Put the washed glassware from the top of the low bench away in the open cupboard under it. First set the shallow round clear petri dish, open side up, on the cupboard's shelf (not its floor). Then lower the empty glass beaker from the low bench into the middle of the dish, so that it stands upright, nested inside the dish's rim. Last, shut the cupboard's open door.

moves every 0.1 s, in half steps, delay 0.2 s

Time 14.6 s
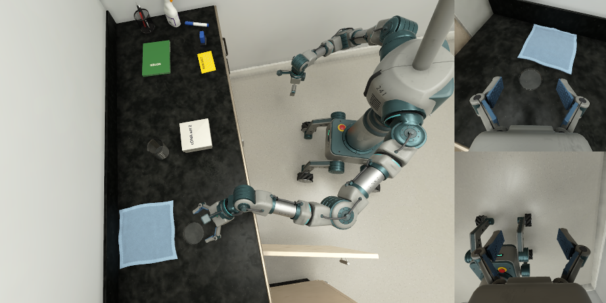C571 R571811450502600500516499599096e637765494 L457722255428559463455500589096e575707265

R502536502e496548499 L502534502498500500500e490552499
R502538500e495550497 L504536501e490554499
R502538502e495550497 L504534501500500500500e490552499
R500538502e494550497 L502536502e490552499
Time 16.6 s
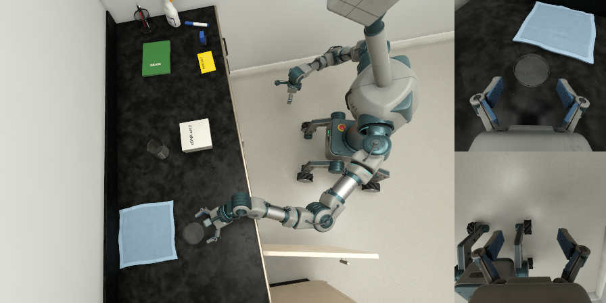C571 R571833451501600501517499599096e636797493 L453748253427558463455500589096e569741264

L457522484
L468512486
L481502491
L491502495
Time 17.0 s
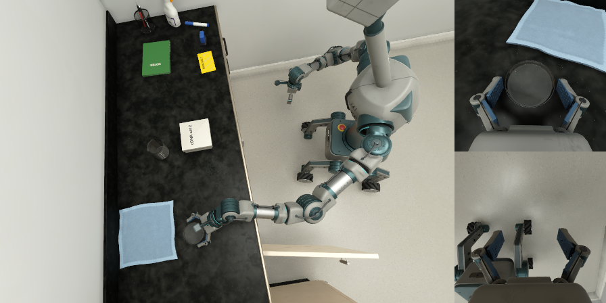C571 R570833450501600501517499599096e636797493 L443755249427558463455500589096e562742271

hold
L502502500
hold
L502502500498500500490
L502502500500500500490
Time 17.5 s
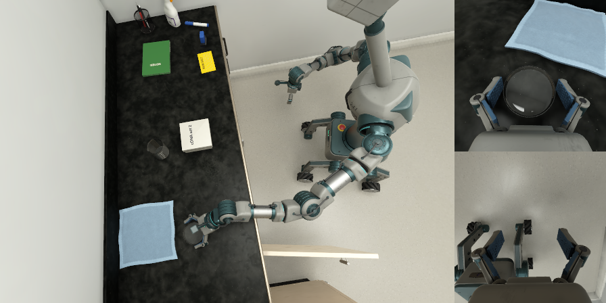C571 R571833451501600501517499599096e636797493 L441755248427557463455500589096e559741274

L502502500500498498490
L500504502500498498490
L500506502
hold
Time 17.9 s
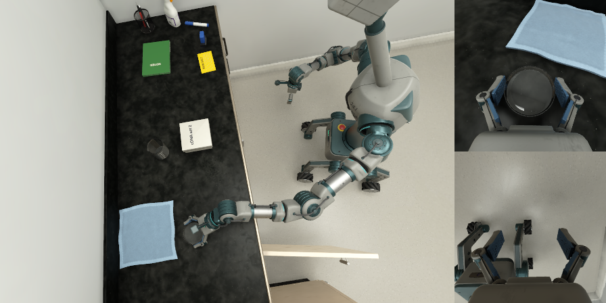C571 R571833451501600501517499599096e636797492 L441754248427557463455500589087e559741274

L502498500
L504480501
L515460508
L535448519
L545458522
